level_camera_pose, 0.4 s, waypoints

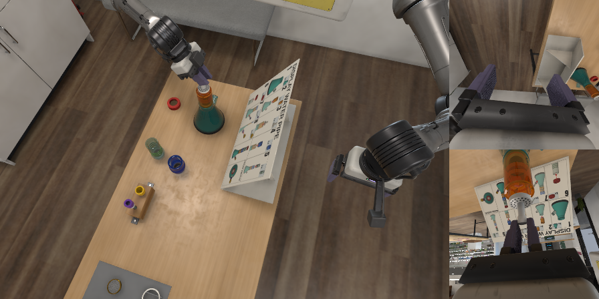R -91 713 549, 53 82 -23, 39 0 92, 14. L 266 603 180, 0 100 0, -93 0 37, 94. Base. Camera 991, -3 92 40, 100 4 0
R477678387553582477539500592014 L567651295500600500407500537094 B500500500

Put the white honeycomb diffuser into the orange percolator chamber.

R477681387552582478539500592012
